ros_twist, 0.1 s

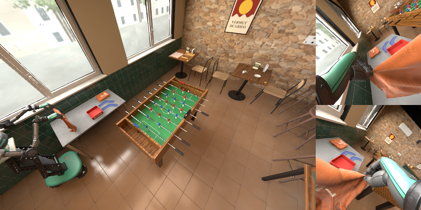R 554 -58 388, 36 3 -93, 93 8 36, 0, tips 16 41 124, 23 53 126, 5 49 126, -13 47 121, -28 49 109. L 520 307 344, 36 -1 -93, -93 0 -36, 0, tips 15 -38 126, 22 -52 126, 9 -52 126, -13 -47 121, -28 -49 109. Base. Camera 796 -1573 1436, 48 46 -74, 64 -76 -6

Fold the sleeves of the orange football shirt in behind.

right_twist: {linear: {x: 0.006, y: 0.018, z: 0.145}, angular: {x: -0.01, y: -0.27, z: -0.08}}
right_gripper: {position: 0.000}
right_thumb: {thumb_x: 0.000, thumb_y: 0.000, thumb_z: 0.000}
right_index: {index_x: 0.000, index_y: 0.000, index_z: 0.000}
right_middle: {middle_x: 0.000, middle_y: 0.000, middle_z: 0.000}
right_ring: {ring_x: 0.000, ring_y: 0.000, ring_z: 0.000}
right_little: {little_x: 0.000, little_y: 0.000, little_z: 0.000}
left_twist: {linear: {x: 0.038, y: 0.018, z: 0.123}, angular: {x: -0.02, y: -0.26, z: 0.01}}
left_gripper: {position: 0.000}
left_thumb: {thumb_x: 0.000, thumb_y: 0.000, thumb_z: 0.000}
left_index: {index_x: 0.000, index_y: 0.000, index_z: 0.000}
left_middle: {middle_x: 0.000, middle_y: 0.000, middle_z: 0.000}
left_ring: {ring_x: 0.000, ring_y: 0.000, ring_z: 0.000}
left_little: {little_x: 0.000, little_y: 0.000, little_z: 0.000}
cmd_vel: {linear: {x: 0.000, y: 0.000}, angular: {z: 0.00}}
